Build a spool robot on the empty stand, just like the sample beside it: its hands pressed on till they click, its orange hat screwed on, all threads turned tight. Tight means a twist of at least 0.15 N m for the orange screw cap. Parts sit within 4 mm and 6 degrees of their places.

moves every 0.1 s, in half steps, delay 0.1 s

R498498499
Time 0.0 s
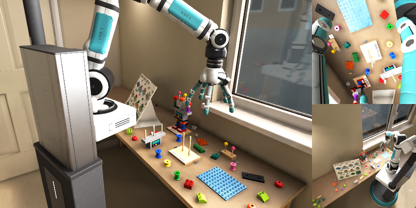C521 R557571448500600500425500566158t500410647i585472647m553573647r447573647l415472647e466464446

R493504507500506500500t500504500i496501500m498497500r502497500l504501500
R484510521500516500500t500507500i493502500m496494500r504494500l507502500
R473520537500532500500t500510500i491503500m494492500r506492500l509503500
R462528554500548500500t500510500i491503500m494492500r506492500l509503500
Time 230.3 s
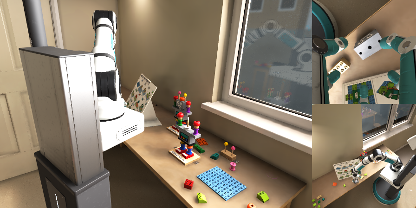C521 R433631571501600499584500555096t500444646i553483647m533545646r467545647l447483647e445495499

hold
hold
hold
R499500497
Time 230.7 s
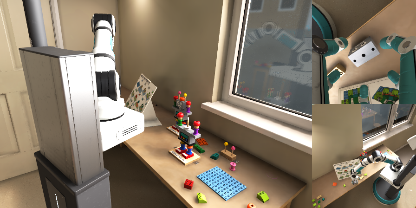C521 R430632573501600500584500555096t500444646i553483647m533545646r467545647l447483647e443499501

R498506499t500504500i496501500m498497500r502497500l504501500
R498514499501500503500t500505500i495502500m497496500r503496500l505502500
R498520499t500505500m497496500r503496500
R498524499t500505500i495502500m497496500r503496500l505502500
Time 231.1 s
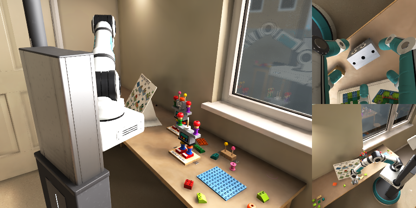C521 R430634574500600500584500555091t500447647i550483647m531543646r469543647l450483647e443500502

R498532499t500505500i495502500m497496500r503496500l505502500
R501536498t500505500i495502500m497496500r503496500l505502500
R502530497t500505500i495502500m497496500r503496500l505502500
R499518497t500505500i495501500m497496500r503496500l505501500
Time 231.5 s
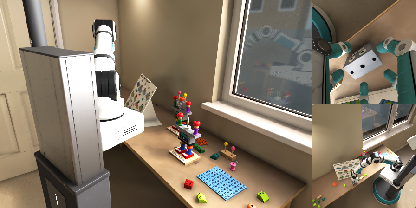C521 R430642574500600500584501555078t500454647i544486647m528538646r472538647l456486647e442504505

R499508497t500505500i495501500m497496500r503496500l505501500
Rt500505500i495501500m497496500r503496500l505501500
Rt500505500i495502500m497496500r503496500l505502500
Rt500505500i495502500m497496500r503496500l505502500
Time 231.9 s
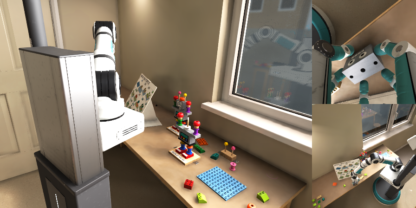C521 R430644574500600500584501555066t500460647i539487647m524534646r476534647l461487647e442506506

Rt500505500i500500499m497496500r503496500l500500499
Rt500505500i500500499m497496500r503496500l500500499
Rt500505500m497496500r503496500
Rt500505500m497496500r503496500
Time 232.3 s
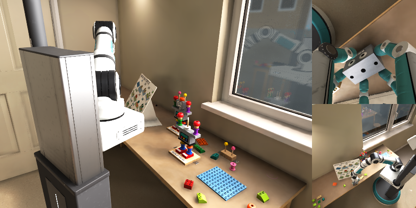C521 R430644574500600500584500555055t500466647i539488647m521529646r479529647l461488646e442506506

Rt500505500m497496500r503496500l500499500
Rt500505500m497496500r503496500
Rt500505500i500499500m497496500r503496500
Rt500505500m497496500r503496500
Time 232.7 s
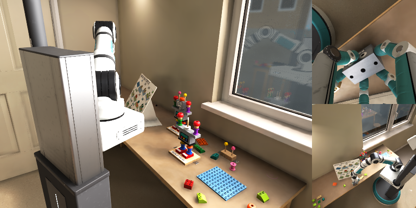C521 R430644574500600500584500555043t500472647i539488646m518525647r482525647l460487646e442506506

Rt500503500m497496500r503496500
Rt500504498i495501499m497496498r503496498l505502499
Rt500512494i484505495m491487492r509486492l516505495
Rt500519489i473509489m486479485r515478485l526509489
Rt500522488i471509487m485477484r515476483l529509487
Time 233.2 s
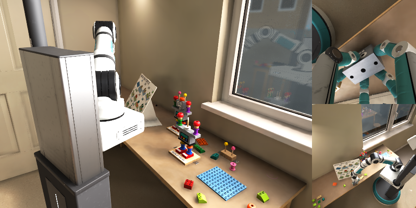C521 R430644574500600500584501555036t500474647i538488646m514522646r485522646l462488646e442506506

Rm489478486r512477485
Rm492478488r508478487l528508488
Rm494478488r507477487
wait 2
Rm495477488r506476487
hold
Rm496477489r505476488
hold
R502484497i471509487m497476489r504476488l528508487
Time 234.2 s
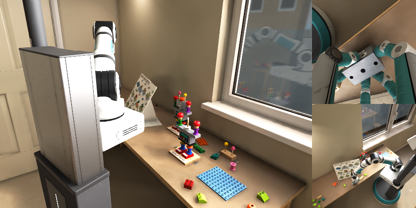C521 R430644574500600500584500555032t500475646i537488646m511521644r489521645l463488646e442506506

R504462493
R521440480m498476489r503476488
R549426456
R576426438i471509486m499476489r502475488
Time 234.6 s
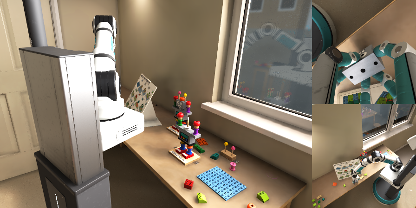C521 R433635571500600500584500555032t500475646i537488646m511520644r489520645l463488646e443500502

R591436426
R594444421m500476489r501475488
R595448419
R598450419498498499500t500522488m501476490r500475489l529509487
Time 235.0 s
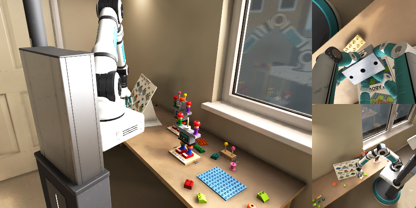C521 R453622555499600501584500555032t500475646i537488646m511520644r489520645l463488646e453484489

R598450419
R598448419m502476490r499475489
R598448419
R598448419499498497500m503476490r498475489
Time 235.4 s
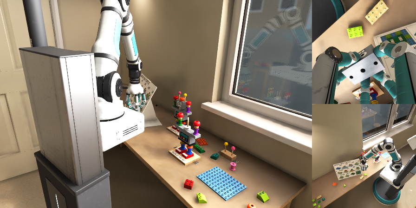C521 R474611538499600501583500555032t500475646i537488646m511520645r488520645l463488646e462473473

R598450419
R598450419498498499500
R600448420
R600448420
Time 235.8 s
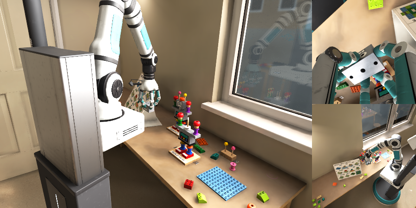C521 R493601523499600501583500556032t500475646i537488646m511520645r488520645l463488646e466466456

R598448419
R598450419
R600450420498498499500
R600450420
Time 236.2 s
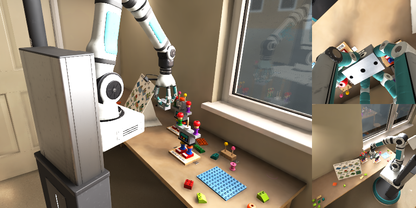C521 R516589503499600501582500557032t500475646i537488646m511520645r488520645l463488646e466463443

R601450418
R600460420
R595482424
R573506441t500522487i470509485m504476490r497475489l530508486
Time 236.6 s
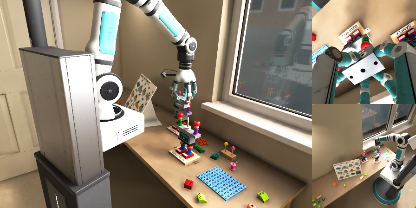C521 R535580488499600501582500557032t500475646i537488646m511520645r488520645l463488646e466462438

R545528465
R520530485498498499500
R506516494
hold
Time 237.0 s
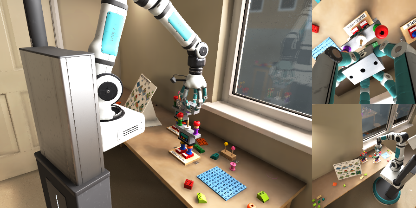C521 R546585480499600500581501558032t500474646i537488646m511520645r488520645l463488646e473464439

hold
hold
R501498498i511497502m503485495r498485495l489497502
Ri512496502l488496502
hold
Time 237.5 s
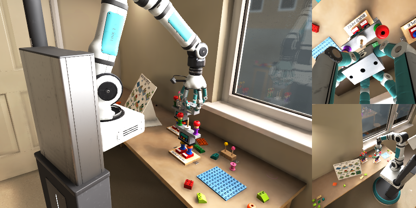C521 R546585479500600500581500558032t500474646i538488646m511520645r488520645l463487646e473464440

Ri512496501l488496501
Ri512496500l488496500
Ri512496500l488496500
Ri512496500l488496500
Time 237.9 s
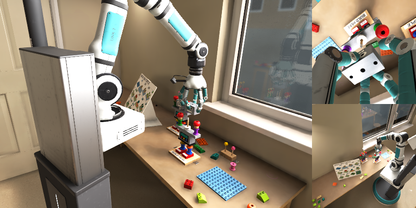C521 R546585479500600500581500558032t500474646i552483648m511520645r488520645l448483648e473464440

Ri512496499l488496499
hold
hold
hold
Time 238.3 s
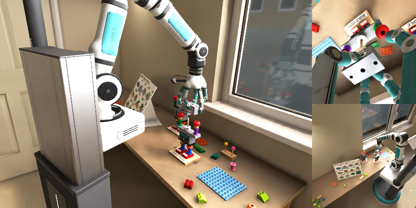C521 R546585479500600500581500558032t500474646i566478647m511520645r488520645l434478647e473464440

hold
hold
R498500499
hold
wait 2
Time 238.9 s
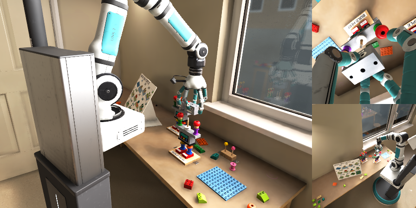C521 R546585480500600500581500558032t500474646i568478647m511520645r488520645l432478647e473464440

Ri505499500l496499500
Ri507498500l493498500
hold
Ri506498499l494498499
Ri506498499l494498499
hold
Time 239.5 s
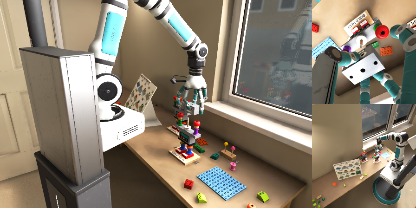C521 R546585480500600500581500558032t500474646i574476647m511520645r488520645l426476647e473464440

Ri504498500l496499500
hold
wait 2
R492504494
R484510492499500502500
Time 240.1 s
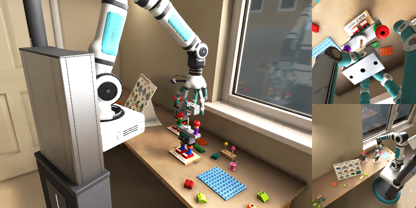C521 R546585480500600500581500558032t500474646i581473646m511520645r488520645l420474646e473464440

R483516493
R484522494501500503500
R489520495
R496514495
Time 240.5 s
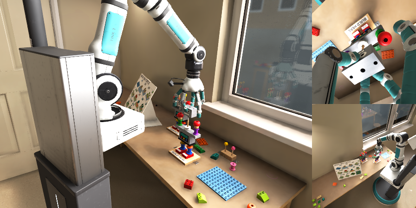C521 R543589478498600500581502558032t500474646i581473646m511520645r488520645l420474646e474464440

R499512497
R498510499
R498508499
R499508497
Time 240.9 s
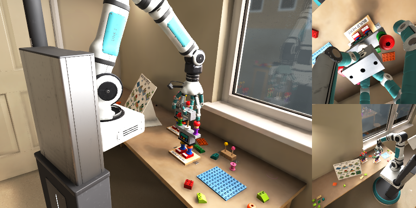C521 R542592478498600500581502558032t500474646i581473646m511520645r488520645l420474646e475464441

hold
R501500498
hold
hold
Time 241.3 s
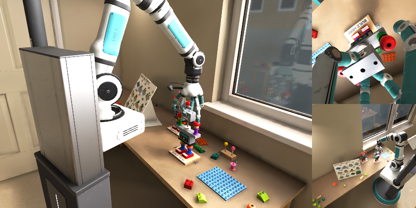C521 R542594478498600500581502558032t500474646i581473646m511520645r488520645l420474646e476464441

R498510499
R498524499
R499534497
R499538497
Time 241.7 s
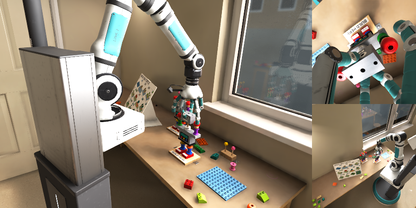C521 R542597478498600500581502558032t500474646i581473646m511520645r488520645l420474646e478465442

R498534499
R498524499
R499512497
hold
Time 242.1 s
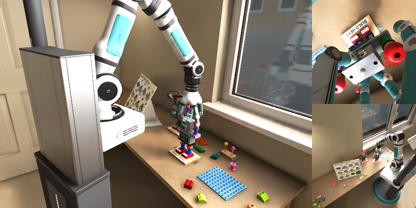C521 R542604478498600500581502558032t500474646i581473646m511520645r488520645l420474646e482467445

hold
Rt500505496i505499499m503504499r497504499l496499499
Rt500493497
Ri505499498m503504499r496504499l496499499
Rt500493497i505499498m504504499r496503499l496499499
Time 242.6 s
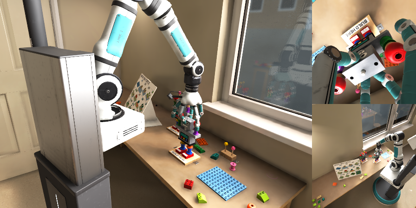C521 R542604478498600500581502558037t500474644i584473646m513523644r487523645l417473646e483467445

Rt500489502i504499499m505505500r495504500
Rt500492503m507506501r494506501l497499499
Rt500495504i502499500m508508503r493508503l497499500
Rt500500502i502499499m508508502r493508502l497499499
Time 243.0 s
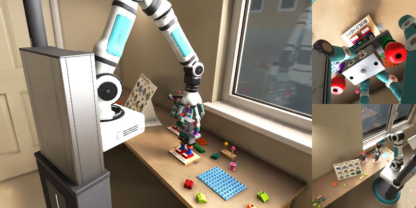C521 R542604478498600500581502558051t500463644i589471644m517527644r482526644l414472645e483467445

Rm506506502r494507501l497499499
Rl497499499
Rr498502500
hold
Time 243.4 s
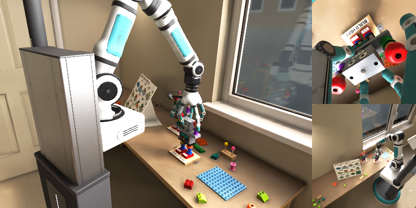C521 R542604478498600500581502558069t500461647i591470643m526536646r474536646l410471644e483467445

R498496499
R498482499
R499464497
R505448489
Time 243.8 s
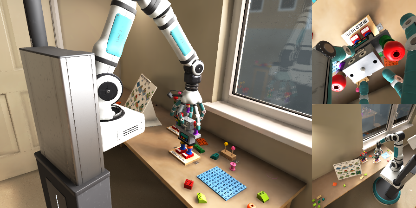C521 R542602478498600500581502558069t500461647i591470643m526536647r474536646l408470643e482466444

R512440475
R525452452
R536468435
R536482440
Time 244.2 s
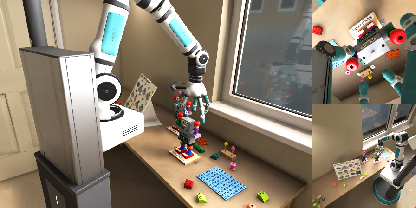C521 R546591471498600500581501558069t500461647i591470643m526536647r474536646l408470643e475464439

R525492456
R511498476498500499500
hold
hold
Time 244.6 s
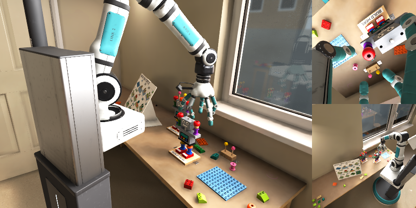C521 R551589463498600500581502558069t500461647i591470643m526536647r474536646l408470643e476464437

hold
R507494486i491503503m499499500r501499500l508502503
R517492468i488504503m497496500r502497500l511504503
R532512442i486504503l513504503
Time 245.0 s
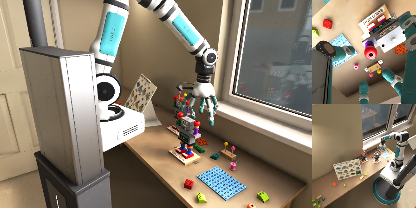C521 R552589461498600500581502558069t500461647i587472645m526536647r474536646l412471645e476464437

R545540419i488504501m497496500r502497500l512504501
R554560406i489504500r502497500l511503500
R556566403499498497500i489504500l511503500
R555568400i490503500l510503500
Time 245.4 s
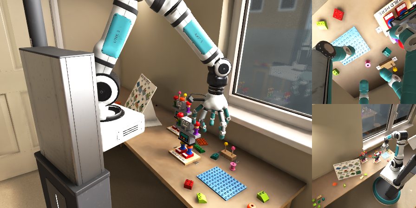C521 R562598443498600500581502558062t500461647i572477646m523531646r477532646l427476647e486467434

R555568400i489503500l511504500
R555568400i489503500l511504500
R555568400i489504500l511504500
R555568400499500497500i489504500l511504500
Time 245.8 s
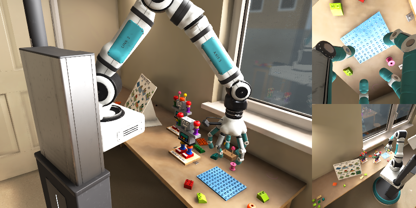C521 R574613422498600500581501559061t500461647i559481646m523531646r477531646l440481647e503475427

R555570400i489504500l511504500
R552570405i489504500l511504500
R547570416i489504500l511503500
R533560440499498497500i489503500l511503500
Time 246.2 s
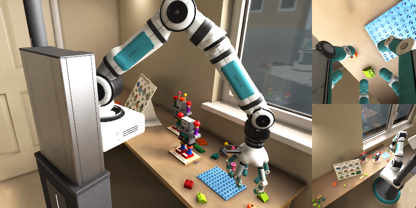C521 R586629400499600501581501559061t500461647i546485646m523531646r477531646l453485647e518489416

R517548468t500503499i497501499m497497499r502497499l503501499
R506526487t500510497i490503497m492489496r508488496l510503497
Rt500499500i499500500m500501500r500500501l502501500
Rt500499500i499500500m501501500r500501500
